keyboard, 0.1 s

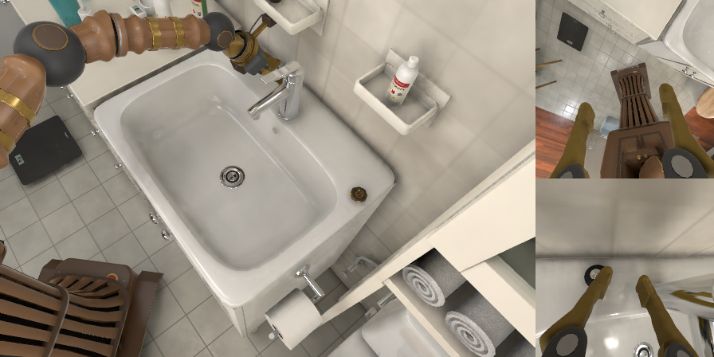R 47 664 638, 62 74 25, 37 -1 -93, 39. L -571 446 519, 0 100 0, 99 0 -12, 100. Camera 864, 3 89 46, 100 -3 0

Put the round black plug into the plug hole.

R> a1 w1 z3
